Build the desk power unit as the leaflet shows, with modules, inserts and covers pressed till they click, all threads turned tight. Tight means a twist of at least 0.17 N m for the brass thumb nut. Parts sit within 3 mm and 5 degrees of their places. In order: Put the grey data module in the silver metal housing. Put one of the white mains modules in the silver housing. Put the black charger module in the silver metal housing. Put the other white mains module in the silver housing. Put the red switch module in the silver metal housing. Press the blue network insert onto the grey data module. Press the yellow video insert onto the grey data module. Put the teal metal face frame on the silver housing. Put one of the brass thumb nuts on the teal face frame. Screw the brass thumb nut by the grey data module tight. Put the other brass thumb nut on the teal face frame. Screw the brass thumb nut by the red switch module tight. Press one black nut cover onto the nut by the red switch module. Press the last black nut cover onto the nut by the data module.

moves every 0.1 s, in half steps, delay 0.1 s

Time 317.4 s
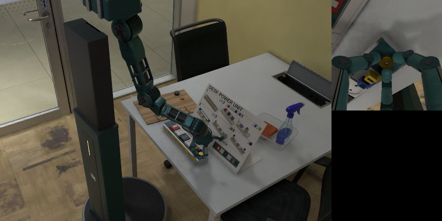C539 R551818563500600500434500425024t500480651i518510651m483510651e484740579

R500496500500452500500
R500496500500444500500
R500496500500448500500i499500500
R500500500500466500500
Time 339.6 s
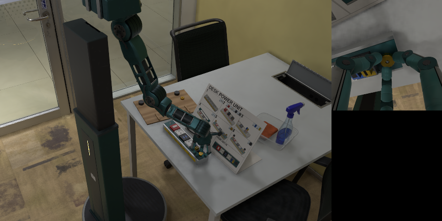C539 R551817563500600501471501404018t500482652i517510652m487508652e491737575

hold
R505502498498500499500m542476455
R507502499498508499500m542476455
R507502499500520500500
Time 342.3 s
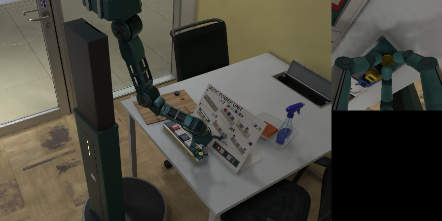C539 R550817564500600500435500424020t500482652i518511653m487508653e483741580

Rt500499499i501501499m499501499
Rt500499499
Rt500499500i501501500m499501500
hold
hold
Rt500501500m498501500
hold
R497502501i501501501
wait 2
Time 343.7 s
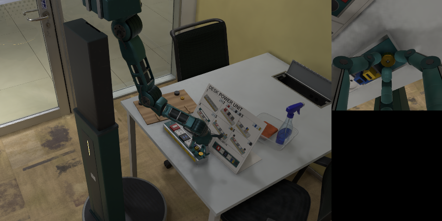C539 R550817564500600500452500412025t500481651i521512653m484509652e486740578

R501500498500466500500i499499500
R500504500
R500504500
Rt500497501i498499500m499500500
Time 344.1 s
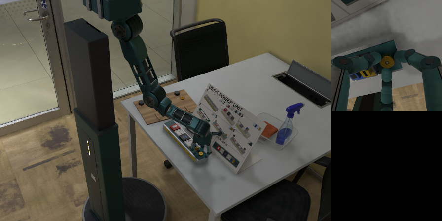C539 R551817563501600500471500404024t500480651i520512652m484509652e490738576

Ri496498500
hold
Ri496498500
Ri496498500
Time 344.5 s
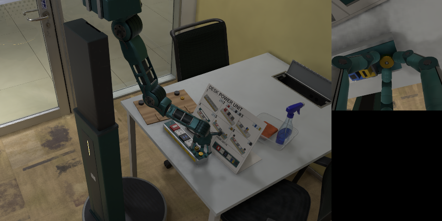C539 R551817563501600500471500404025t500478652i518510652m483510652e491737576

Ri496498500
Rt500507497i490495495m509495496
Rt500523488i472484480m528484481
Rt500534477i460477461m541477462
Rt500535475i458476456m542476457
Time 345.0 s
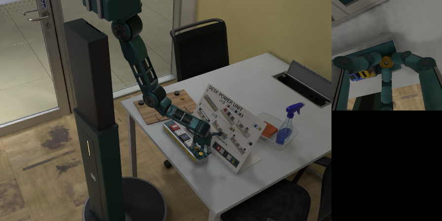C539 R551818563501600500471500404018t500482650i515508651m485508651e491737576

Ri458476457m541476458
hold
Rt500533477
R497500501500510500500
R497500501500522500500
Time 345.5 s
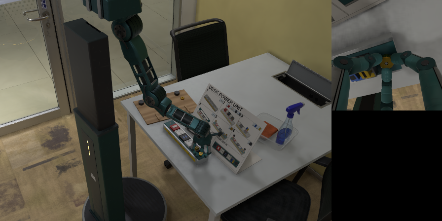C539 R551818563501600500470500405017t500482650i514508651m486508650e491737576

R499500502502530501500
R499500502502530501500
R497500501500530500500
R499500502500530500500
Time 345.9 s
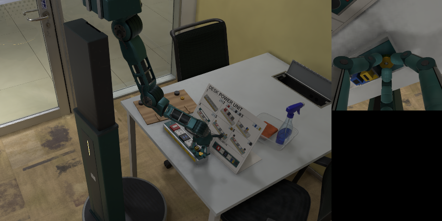C539 R551818563500600500452501412017t500482650i514508651m486508650e488739577

R499500502500530500500
R499500502500528500500
R499500502500518500500
hold
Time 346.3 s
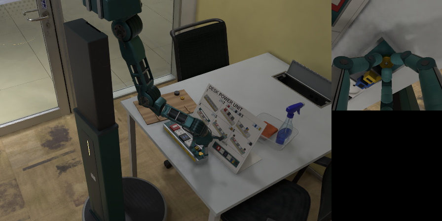C539 R551818563500600500436500423017t500482650i514508651m486508650e484740579

hold
Rt500526484i466480472m534481472
Rt500510496i486492493m514493493
Rt500499500i500500501m500500501
Rt500499500i501500500m499500500
hold
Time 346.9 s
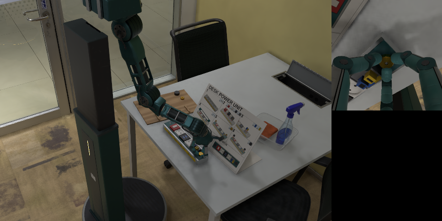C539 R551818563500600500435500424019t500481651i515509651m485509651e484740580

R499502502
hold
R499502502500498500500i498499499
R500500500500478500500t500501499m502499499
R500498500500456500500
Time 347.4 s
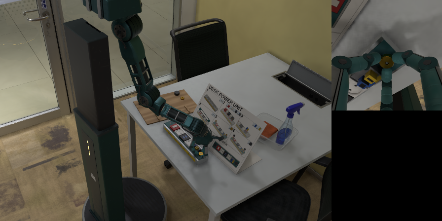C539 R551818563500600500435500424022t500480650i517510651m484509651e484740580

R500496500500444500500t500502499i497498499
R500494500500446500500i496498499
R500500500502466501500m502499499
R500504500i495497498
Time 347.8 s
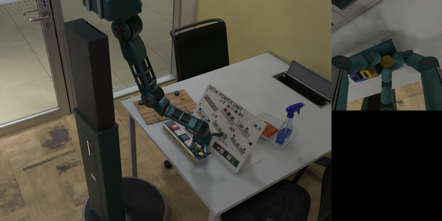C539 R551817563501600500466500406022t500480650i517510652m484509651e489738576

R499504502500498500500i495497498
Rt500502500i492495497m506497498
Rt500517492i474485483m524486484
Rt500530482i461477465m538478467
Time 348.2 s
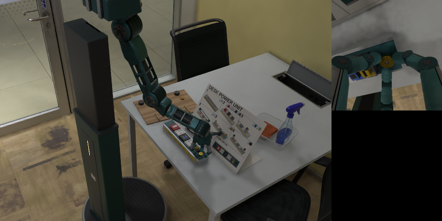C539 R551817563501600500471500404021t500481650i517510652m485509651e491737576

Rt500533476i458475457m541477459
R499502502i458476458m540477460
Rt500532477
R500502500500502500500t500531478
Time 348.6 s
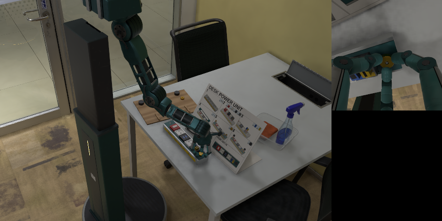C539 R551818563501600500471500404017t500483649i515509651m486508650e491737576

R500504500500512500500t500528481
R499510504500522500500i462478462m537479463
R499510504501528503500
R499510504501528503500
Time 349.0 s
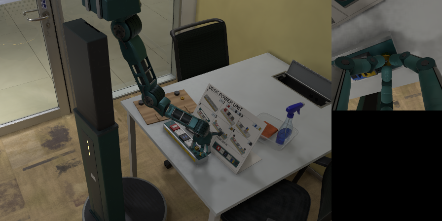C539 R551817563501600500464500407010t500487647i512507649m488507649e489738576

R499510504502528501500
R499510504500528500500
hold
R501510503501508503500
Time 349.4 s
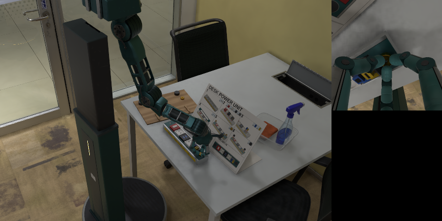C539 R551817563501600500447500416010t500487647i512507649m488507649e486740578

hold
hold
R502502501500500500500
hold
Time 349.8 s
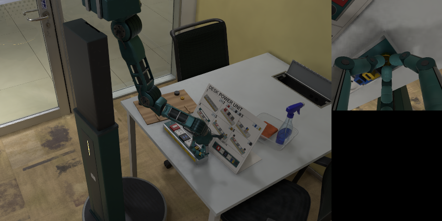C539 R551816563501600500444500417010t500487647i512507649m488507649e485740579

hold
hold
R500500500500500500500
hold
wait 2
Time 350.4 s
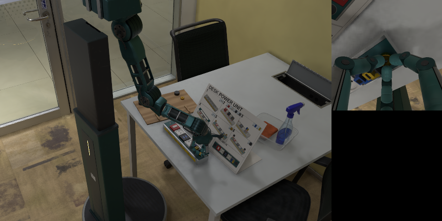C539 R551816563501600499445500417010t500487647i512507649m488507649e485740579

Rt500526481i462478461m537478462
Rt500523484i465480467m534480468
Rt500510495i480489486m519489487
Rt500495503i501500500m498501500
Rt500490505i508505503m491505503
Rt500488506i509505504m490506504
Rt500486506
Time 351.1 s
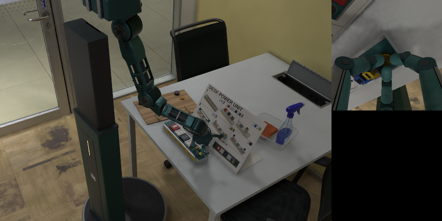C539 R551816563501600499444500417017t500485649i515509651m485509650e485740579

Rt500486506i503502501m497502501
R501508503502490501500t500489504
R501506503502474501500t500501499
R500504500500464500500t500505498
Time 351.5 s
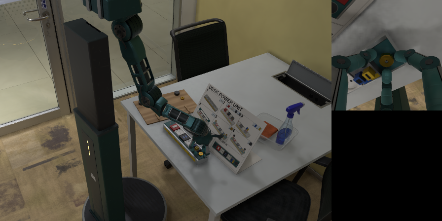C539 R551817563501600500449501414034t500472655i521512653m479512652e486740578

R497502501500460500500t500505498
R500502500500470500500t500504499
R502504501499486502500
R502506501t500501500
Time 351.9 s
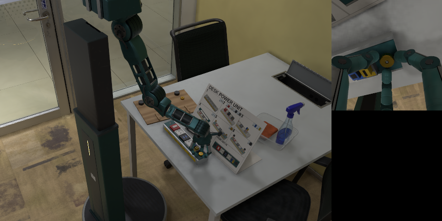C539 R551817563501600500470501404030t500477652i520512652m480512652e490738576

R500506500500500500500i499500500
Rt500505500i496498500m504498500
hold
Rt500505500i496498500
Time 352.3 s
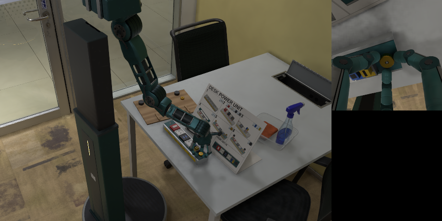C539 R551817563501600500471500404026t500480652i518511652m481511652e491737576

Rt500499500i501500500m504498500
Rt500499500m504497500
Rm504498500
Rt500501500i499500500m499500500
Rt500517492i479488488m519489488
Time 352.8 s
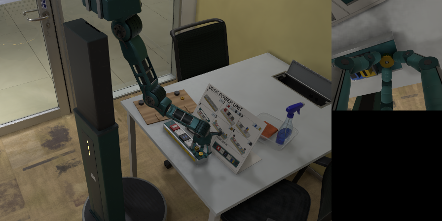C539 R551817563501600500471501404023t500480653i518511652m484509652e491737576

Rt500531481i463479471m535480471
Rt500538471i456475456m543475456
Rt500537473m542476458
Rm540477459
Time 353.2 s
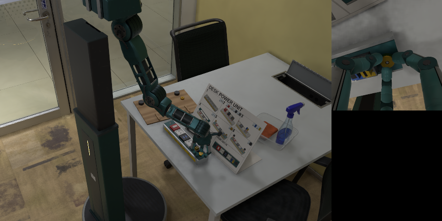C539 R550818563500600501471501404017t500483651i516510651m487507650e491737576

R503502499500508500500i457475458
R503502499500518500500
R503502499500526500500
R503502499500530500500
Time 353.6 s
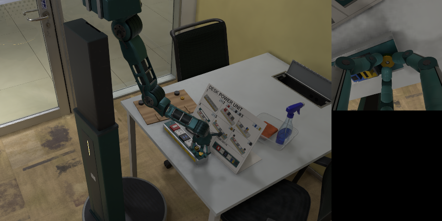C539 R550818563501600500463501407017t500483651i517510651m488507650e490738576

R503502499500532500500
R503502499500532500500
R501502498500532500500
R501502498500532500500
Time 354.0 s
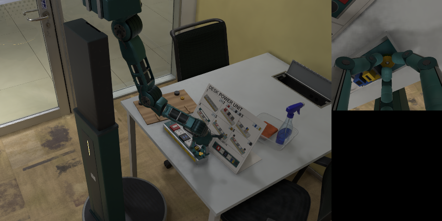C539 R551818563501600500445501416017t500483651i516509651m487507650e486740578

R501502498500524500500
R501502498500514500500
hold
hold
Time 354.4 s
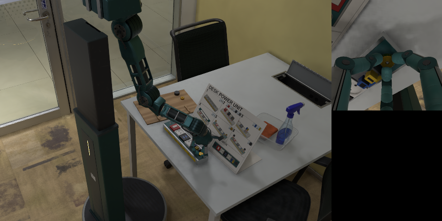C539 R551818563501600500436501424017t500483651i516509651m487507650e484740580

R500500500500500500500
hold
Ri457474457m540478460
hold
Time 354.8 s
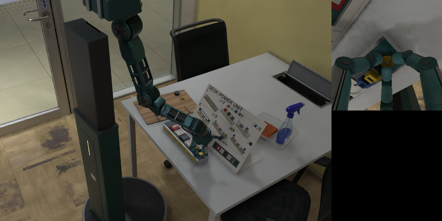C539 R551818563501600500436501423017t500483651i516509651m487507650e483741580

Rt500530480i463478468m535481470
Rt500512494i484490491m515492491
Rt500499500i500500501m500500501
Rt500499500i501500500m499500500
R500502500t500499500i501501500m499500500
Rt500499499m500500499
hold
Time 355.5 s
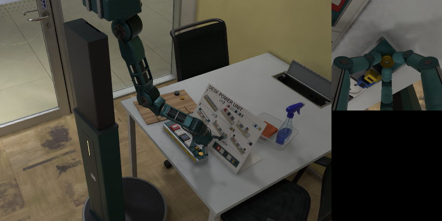C539 R551818563501600500436501423022t500480651i518510651m485509651e483740580

hold
Ri501500500
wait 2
R500490500500502500500
R500476500t500499500i503502500m499501499
R501454503500502500500
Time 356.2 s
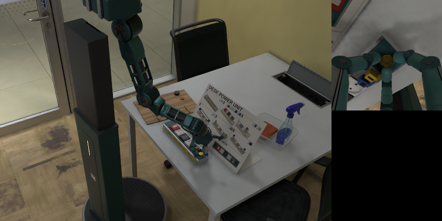C539 R551816563501600500435501424023t500480651i519511651m485509651e483741580

R499438513500500500500t500497501i503502501m495503501
R495436539499496497500t500495501i503502501m493504502
R489444569500490494500t500495501
R479456595502486490500t500496501m496502501
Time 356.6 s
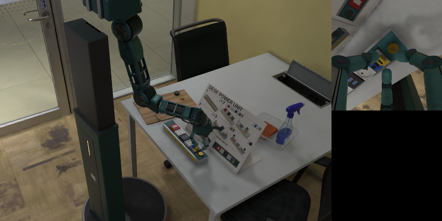C539 R550804569502600500436501423032t500476651i522513652m480512651e479742583

R471462609503484488500m498501501
R462464612505482487500m498501501
R452464608509480489500
R444464602511480494500
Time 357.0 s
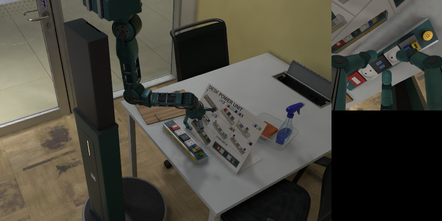C539 R544795591511599503447508416037t500473652i523513652m477513653e466744590

R440464596513480499500
R433464592514478508500
R425462584516478515500
R417460577512476524500
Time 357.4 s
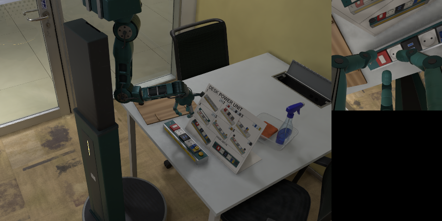C539 R530788612509599513460515410037t500473652i523513652m476514653e454744592

R412460570508476533500
R409460560502476538500
R408460551500478539500
R426470550501480530500
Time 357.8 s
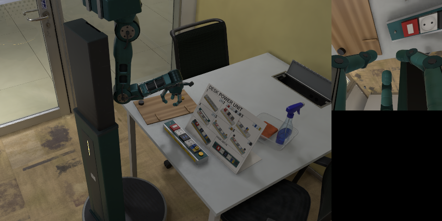C539 R510779626484597515473511404037t500473652i523513652m476514653e452744591

R451484553504484517500
R490508569511490494500
R525528583519496475500
R545538591523498468500
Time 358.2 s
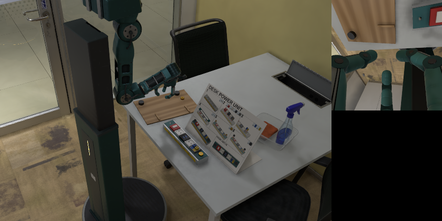C539 R502777639478596517482514403037t500473652i523513652m476514653e453744589

R553540594522500466500
R554542595516502470500
R555544593510502476500
R556544596501502481500
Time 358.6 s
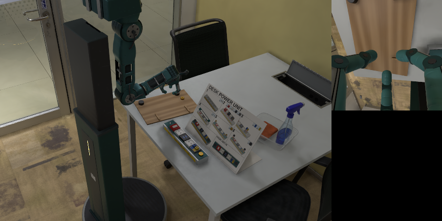C539 R513786659498596529487529405037t500473652i523513652m476514653e456744589

R557544599494502487500
R557542599485502494500
R559542599479502498500
R556538598474500500500
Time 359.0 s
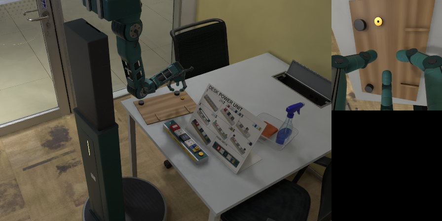C539 R525795680505597522488523403037t500473652i523513652m476514653e470743601

R547532586473500504500
R534520559475500507500
R520508532480500507500
R508502512488500504500
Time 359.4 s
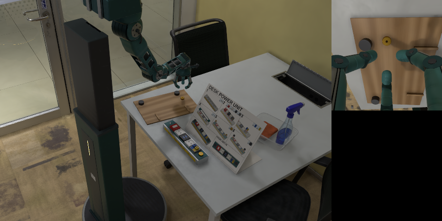C539 R533802695501600503488503401037t500473652i523513652m476514653e487734623

hold
hold
hold
hold
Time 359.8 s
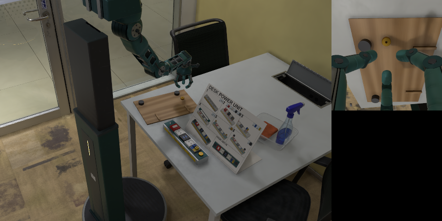C539 R533801695500600500488500401037t500473652i523513652m476514653e490731628

R500510500e500510500
R500526500e502526501
R500542500e502538501
R500548500e502542501
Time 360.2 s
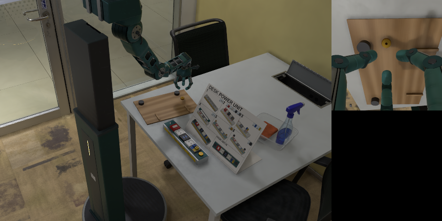C539 R533805695500600500488500401037t500473652i523513652m476514653e490733628

R500546500e502542501
R500534500e501542498
R500516500e501530498
hold
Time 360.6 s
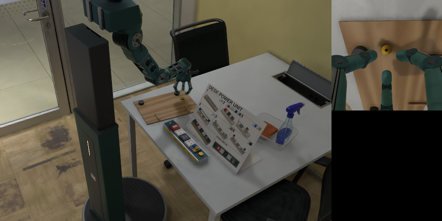C539 R533814695500600500488500401037t500473652i523513652m476514653e490742628

hold
hold
hold
R502510501500498500500
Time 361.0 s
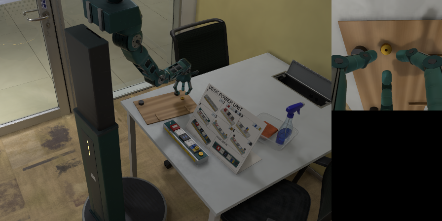C539 R533814695500600500488500401037t500473652i523513652m476514653e490743628

R502520501
R502532501
R501540503500498500500
R501540503
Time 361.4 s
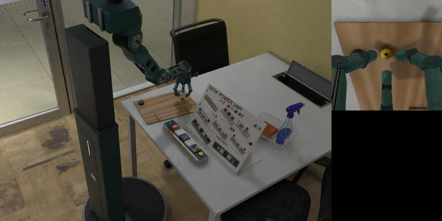C539 R534819696500600500489500401037t500473652i523513652m476514653e491742629

R500536500
R500524500
R500514500
R500506500
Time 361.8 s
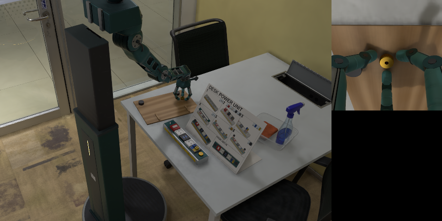C539 R534825696500600500490500401037t500473652i523513652m476514653e494739632

hold
hold
Rt500502500i499499500m502499500
Rt500504500i497498500m504498500
Rt500504500
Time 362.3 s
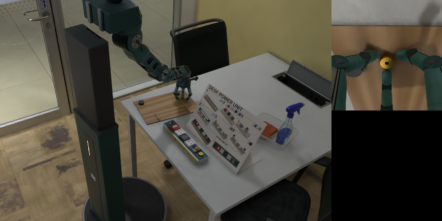C539 R534825696500600500490500401036t500474652i523513652m476514652e494739633

Rt500504500i497498500m504498500
Rt500504500i497498500m504498500
Rt500504500i497498500m504498500
Rt500504500i497498500m504498500
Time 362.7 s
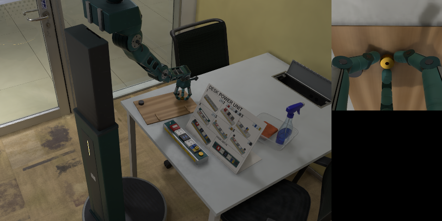C539 R534825696500600500490500401027t500479652i519511652m480511652e494739633

Rt500504500i497498500m504498500
Rt500504500i497498500m504498500
Rt500502500i501500500m499500500
Rt500504498i495497497m506497497
Rt500509496i488493494m512493494
Rt500512494i484491491m517490491
